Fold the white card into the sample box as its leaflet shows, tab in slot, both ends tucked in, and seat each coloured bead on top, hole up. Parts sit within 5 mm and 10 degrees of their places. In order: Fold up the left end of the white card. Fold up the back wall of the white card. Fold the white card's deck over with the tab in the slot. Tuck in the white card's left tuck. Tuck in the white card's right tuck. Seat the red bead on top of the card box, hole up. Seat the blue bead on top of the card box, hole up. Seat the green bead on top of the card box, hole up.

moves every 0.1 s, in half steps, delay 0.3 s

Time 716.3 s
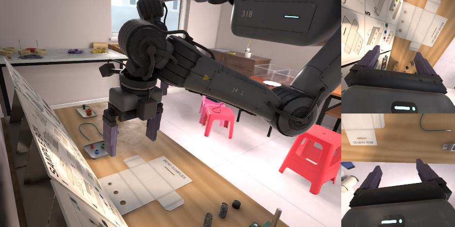C524 R492568449500600490426507567094e479480525 L487565349493599508573500568094e573543362

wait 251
R500490500e500490500 L500490500e500490500
R500474500e500474500 L500474500e500474500
R500460500e500462500 L500458500e500462500
R500452500e500456500 L500452500e499458498
R500450500e500456500 L500452500e496458497
R499458498e500460500 L500458500e497460499
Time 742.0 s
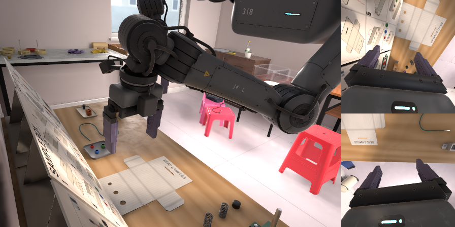C524 R492566449500600490426507567094e479477525 L487562349493599508573500568094e573540362

R500466500e500464500 L500466500e501462502
R500476500e499466498 L500476500e504464503
R500490500
hold
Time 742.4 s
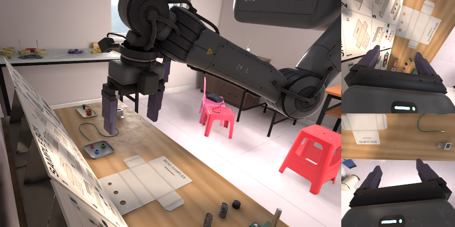C524 R492555449500600490426507567094e479468525 L487552349493599508573500568094e572531361

hold
hold
hold
B499499501
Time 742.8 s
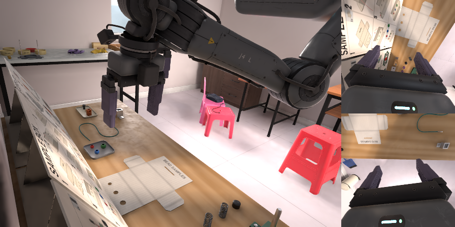C524 R492552449500600490426507567094e479463525 L487549349493599508573500568094e573526362

B496492505
B491480511
B485467518
B481457524
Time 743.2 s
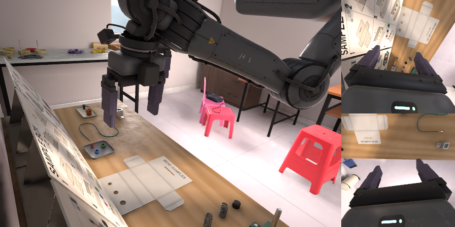C524 R492552449500600490426507567094e479463525 L487549349493599508573500568094e573526362

B478450528
B477447529
B478449529
L500500500 B480454526
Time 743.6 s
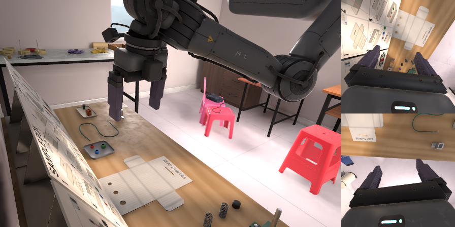C524 R487552458501600490423507563094e470463533 L487549358492599507570500572094e573526375

B483462522
B487473515
B493486508
hold
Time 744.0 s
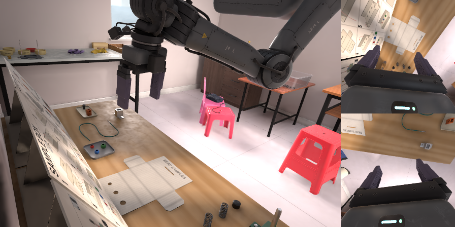C524 R478552473502600490418507556094e455463546 L487549373492599507563500578094e571526398

hold
hold
hold
hold
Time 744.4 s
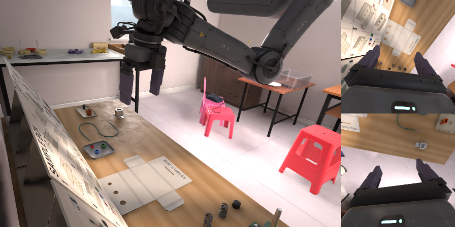C524 R475552478502600490416507554094e449463551 L487549379492599506561500579094e570526406

hold
hold
hold
R500508488498496496486 L508506498489522506486
R503516476497490495500 L517514498479546512500
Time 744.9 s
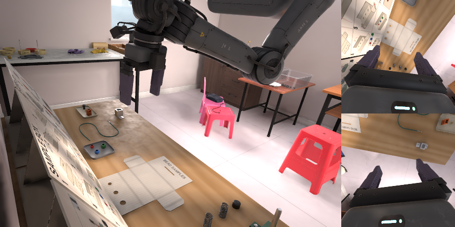C524 R475552478502600490416507554094e450463550 L487549378492599506561500579094e570526405

R509522466495484491500 L526520497471566514500
R507526458492482490500 L529522495464582513500
R505528454492480490500 L530524497459588509500
R506530453491480491500 L532524496456590503500
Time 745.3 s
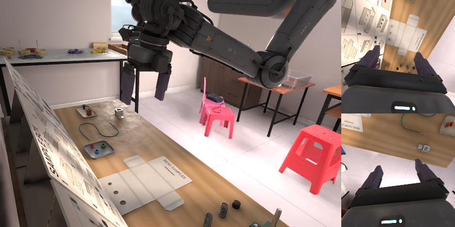C524 R476554474506599489413510549081e449465549 L490551378486599498578512562094e574529406

R506530453491480491500 L532522496455592497500
R506528456489480492500 L531522499455590493500
R505526454489482492500 L531522499453590489500
R506528456490482494500 L531522499454590486500
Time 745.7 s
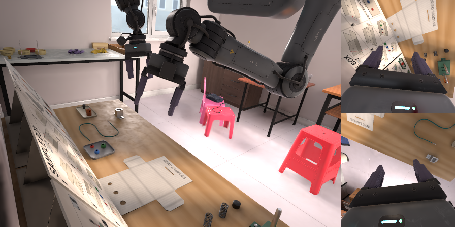C524 R477561464515598484408519534080e446470543 L497556377473594480596525492080e592535408

R505528454488482495500 L530522500455588484500
R506526456486482496500 L530522500454586482500
R504526457487482498500 L530520500451586481500
R506526456487482498500 L528520501452588479500e542434377
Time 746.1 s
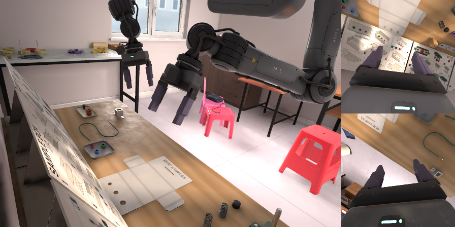C524 R478567454523595480405527518080e445476536 L504561377464588469567501426080e608536400

R505526454487482498500 L528522501451586477500e523414371
R504528457486482499500 L529522503451586477500e512400377
R504528457484480500500 L531524503453584476500e502396396
R504528457485480501500 L531524503452584474500
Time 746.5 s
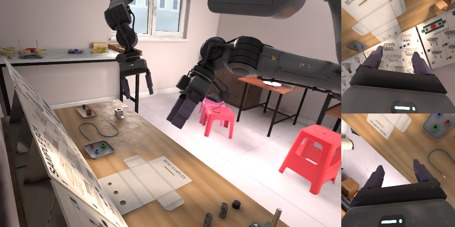C524 R479573444528592474405530502080e445481530 L510565377454581464504462408080e621526378

R503526455485482501500 L531524503450586475500
R505528454485482501500 L534524504451586477500
R505528454483480502500 L535526506451586477500
R504528452481480503500 L535526506449586478500
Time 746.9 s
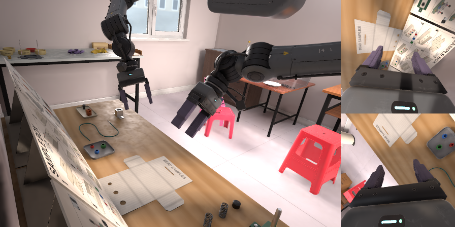C524 R480580434533589469406529484080e445486524 L517571378446578467442438447080e621504354

R502530453482482505500 L535526506449588478500
R504530452483480507500 L538528507450588479500
R504530450481480508500 L538528507451588481500e519482494
R503530448480480509500 L536526508450588484500e535494501
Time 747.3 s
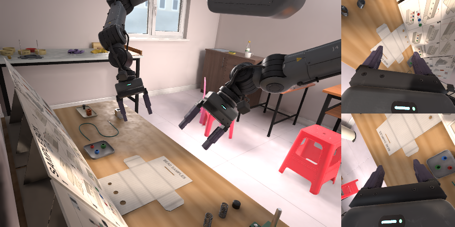C524 R481586423536585462409524466080e446492516 L525577380440576475420444520080e621491346

R504532452481480511500 L539528508452588487500e543500508
R503530451481480511500 L539528508455584488500e542500509
R502524458482484510500 L532524505461570492500e531498506
R502518470486488508500 L523518505473554497500
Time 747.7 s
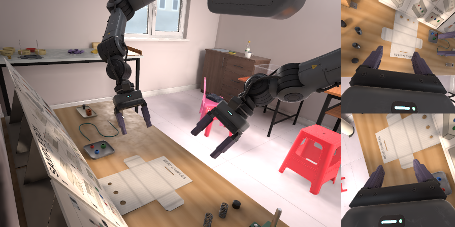C524 R482593412538582456415512449080e448498508 L533583381438577488451474583080e625486345

R500510484 L514510504486530499500
R499504494498498501500 L504502500495510498500
hold
hold
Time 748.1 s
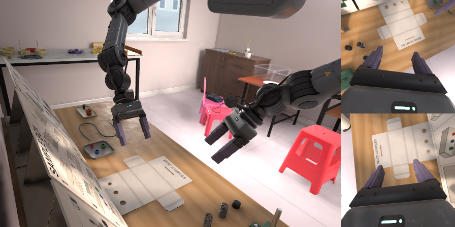C524 R482598404538579451421501439080e451501501 L540588382438579498496499600080e631486346

hold
hold
hold
hold
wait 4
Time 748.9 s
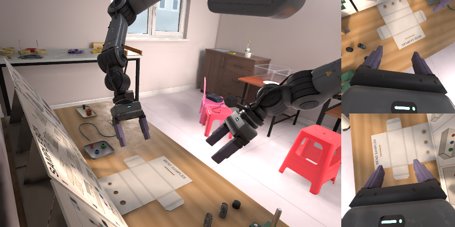C524 R482598404538579451421500439080e451502500 L540587382439579498497500600080e631485346

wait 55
R503534501
R503566501
R505578502499500503500
R500572500
R498550501
R500526500
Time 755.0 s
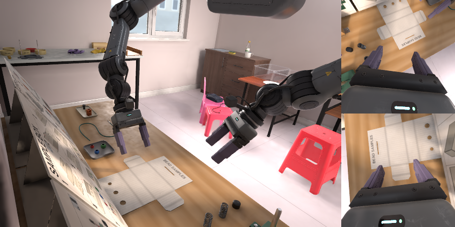C524 R483608404538579451421500439080e454505498 L540588382439579498497500600080e631485346

R501514502
R498508501
hold
R500506500
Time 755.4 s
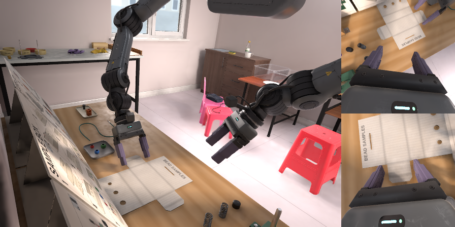C524 R483617404537579451421499439080e459510493 L540587382439579498497500600080e631485346

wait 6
R500506500500502500477
hold
R500506500501500502500
hold
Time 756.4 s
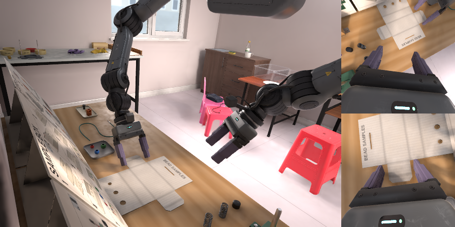C524 R483617404538579451421500439080e459510493 L540588382439579498497500600080e631485346

hold
hold
hold
hold
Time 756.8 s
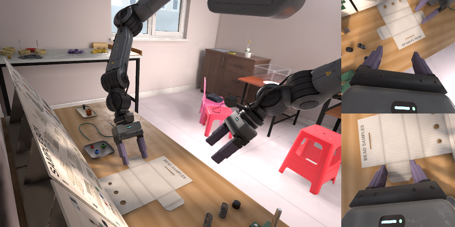C524 R483617404537579451421500439064e459510493 L540587382439579498497500600080e631485346

hold
R503502501
R506498503
R507498505
R508498507
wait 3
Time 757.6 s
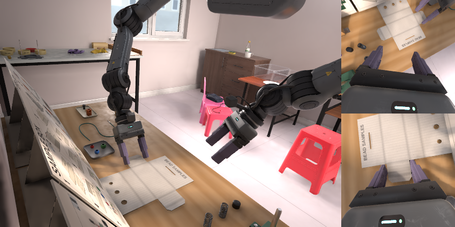C524 R483617404537579451421500439064e459510494 L540587382439579498497500600080e631485346

hold
hold
hold
R501498497
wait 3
R500500500
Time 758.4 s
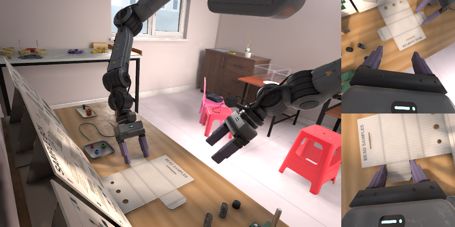C524 R484617405537579451421500439064e459510494 L540587382439579498497500600080e631485346

hold
hold
hold
hold
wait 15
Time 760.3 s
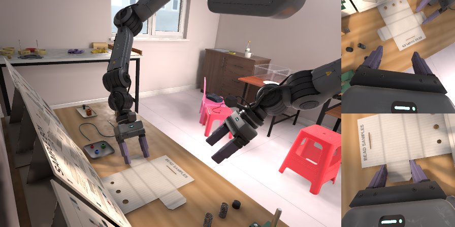C524 R484617405537579451421500439064e459510494 L540587382439579498497500600080e631485346

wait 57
L477504496499494503460
L455508493498486505460
L435512490498482505460
R500500500 L427516487498478505500
L413520483498472508500
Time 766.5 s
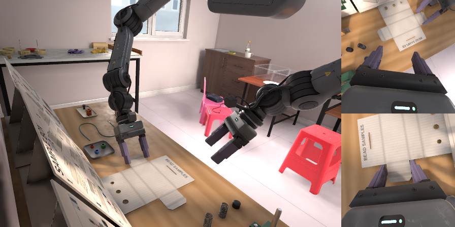C524 R484617405537579451421500439064e459510494 L538588382438579497495500600080e630486346

L405524484496470509500
L401524481496470509500
L403524480496468509460
L404528479496468509500
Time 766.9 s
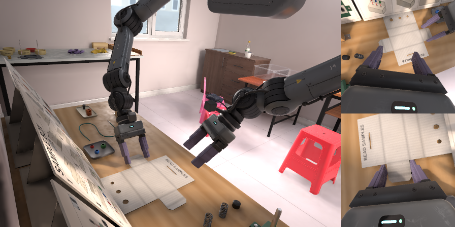C524 R484617405537579451421500439064e459510494 L522592379436575485478501598080e617495348

L404532479496470509500
L407534476496470509500
L411538476498472508500
L424540478498482505500
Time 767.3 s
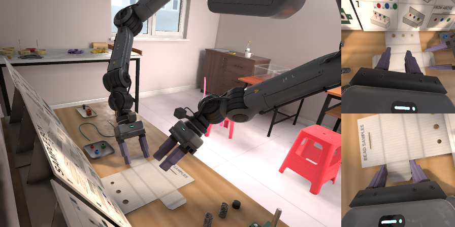C524 R484617405537579451421500439064e459510494 L500598375436570468456501590040e600507357

L437540480
L452538479
L465536482
L479530486
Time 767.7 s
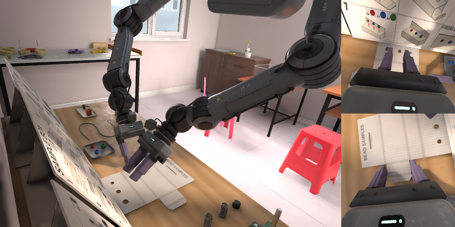C524 R484617405537579451421500439064e459510494 L480606370440566454439499579030e582516373

L488522491
L493514492
L497510495
L499508498
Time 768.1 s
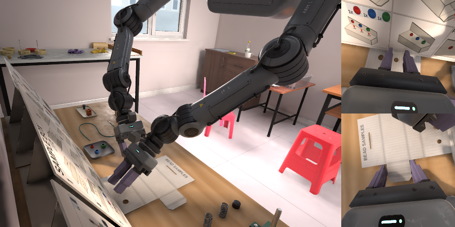C524 R484617405537579451421500439064e459510494 L472614366440565454439500579030e572519384

L500508500
L502510499
L503510501
hold
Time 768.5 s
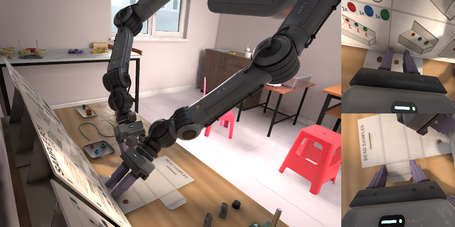C524 R484617405537579451421500439064e459510494 L470616365440565454439500579030e570519387

hold
L505512502
L506514503
L509516504
L509518504
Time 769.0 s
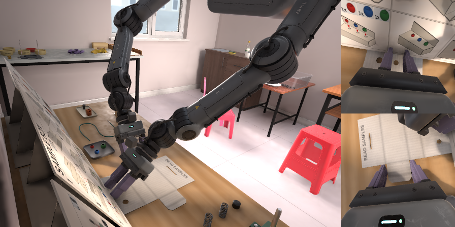C524 R484617405537579451421500439064e459510494 L470616365439565454439500579030e570519388

hold
L509520504
hold
hold
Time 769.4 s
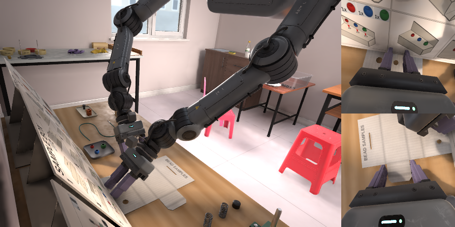C524 R484617405537579451421500439064e459510494 L470616365439564453439500579030e570519388

L511510503503502496540
L511502503503502496540
L507494501503500496540
L502486504502500499540
L487486509500500500540
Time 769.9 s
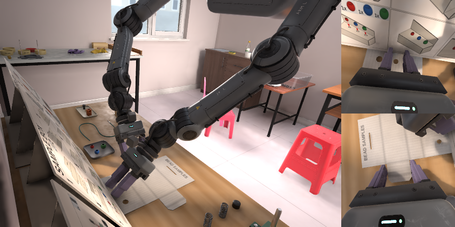C524 R484617405537579451421500439064e459510494 L471616366439564454439500580030e570519387

L475492516500500500540
L466494521500500500530
L473498517
L483504507
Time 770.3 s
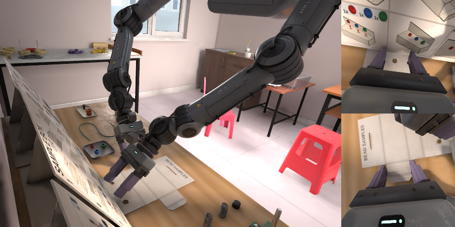C524 R484617405537579451421500439064e459510494 L470614367440565454439500580067e571519385

L493508499
L497506499
hold
R504500503 L499502498
